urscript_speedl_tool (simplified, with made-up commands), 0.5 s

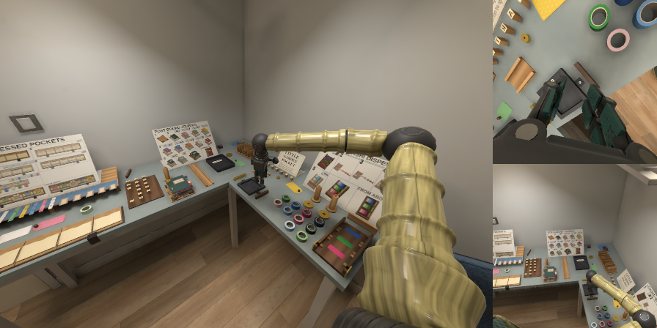R 79 510 740, 5 97 23, -38 23 -89, 40. Base. Head -29 30. Camera 633, 0 50 87, 100 0 0

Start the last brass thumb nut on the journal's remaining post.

speedl(in_tool([0.092, -0.258, 0.072, -0.30, -0.01, -0.43]), a=5)
rq_move(164)
set_base([0.000, 0.000, 0.000])
set_head([0.00, 0.00])
